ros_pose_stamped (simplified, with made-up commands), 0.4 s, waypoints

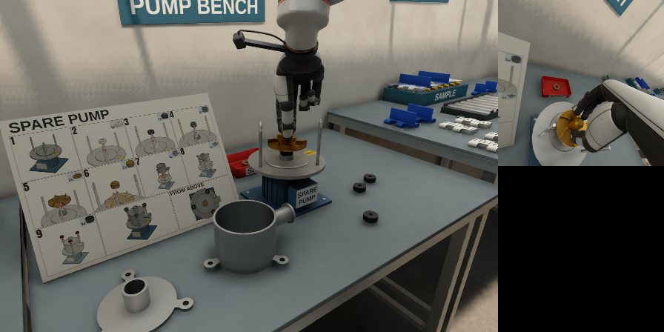R 640 91 191, -1 -1 -100, 59 -81 0, 35, tips 21 37 177, 33 93 178, 9 93 178, -14 57 94, -30 56 85. Base. Camera 215 708 426, 61 -68 -41, -75 -66 -1
pose: {position: {x: 0.6405, y: 0.0910, z: 0.1908}, orientation: {x: 0.951, y: 0.309, z: -0.008, w: 0.002}}
gripper: {position: 0.0346}
thumb: {thumb_x: 0.0208, thumb_y: 0.0374, thumb_z: 0.1769}
index: {index_x: 0.0334, index_y: 0.0933, index_z: 0.1779}
middle: {middle_x: 0.0090, middle_y: 0.0934, middle_z: 0.1777}
ring: {ring_x: -0.0139, ring_y: 0.0572, ring_z: 0.0937}
little: {little_x: -0.0303, little_y: 0.0555, little_z: 0.0847}
base: {forward: 0.0000, left: 0.0000, turn_left: 0.000}

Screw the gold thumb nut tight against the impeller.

pose: {position: {x: 0.6399, y: 0.0919, z: 0.1911}, orientation: {x: 0.811, y: 0.585, z: -0.005, w: 0.001}}
gripper: {position: 0.0330}
thumb: {thumb_x: 0.0209, thumb_y: 0.0394, thumb_z: 0.1768}
index: {index_x: 0.0337, index_y: 0.0933, index_z: 0.1777}
middle: {middle_x: 0.0089, middle_y: 0.0937, middle_z: 0.1778}
ring: {ring_x: -0.0140, ring_y: 0.0572, ring_z: 0.0938}
little: {little_x: -0.0301, little_y: 0.0557, little_z: 0.0848}
base: {forward: 0.0000, left: 0.0001, turn_left: 0.000}
